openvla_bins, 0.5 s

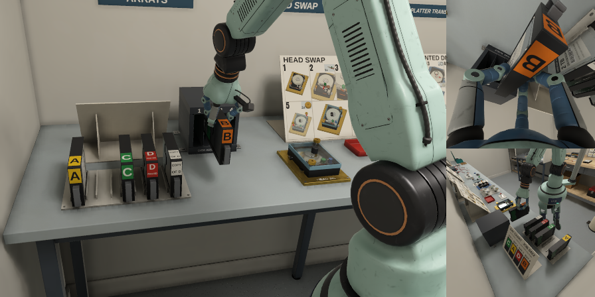R -19 -76 1022, -17 66 73, -96 5 -27, 18, tips 0 -28 146, 6 9 141, -6 9 141. Camera 560, 7 -89 -45

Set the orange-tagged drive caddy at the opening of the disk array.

171 148 168 130 128 127 32 128 129 126 129 128 129 128 128 128
